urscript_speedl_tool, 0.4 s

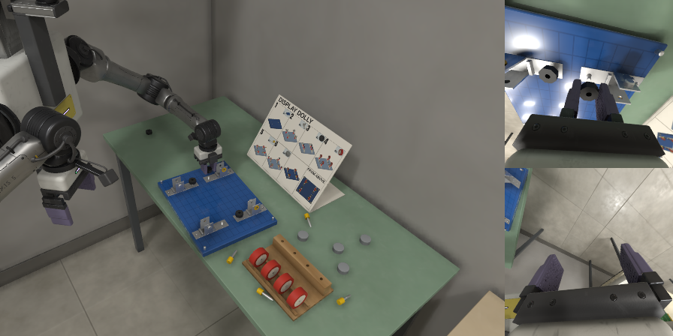R -334 580 573, 0 100 0, -12 0 -99, 94. L -117 972 1170, 0 100 0, 84 0 54, 27. Base. Camera 1052, 4 63 77, 100 -6 0

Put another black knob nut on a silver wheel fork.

speedl(in_tool([0.000, 0.000, 0.000, 0.00, 0.00, 0.00]), a=5) # right
rq_move(0) # right
speedl(in_tool([-0.003, -0.001, 0.029, 0.00, 0.00, 0.01]), a=5) # left
rq_move(253) # left
set_base([0.000, 0.000, 0.000])
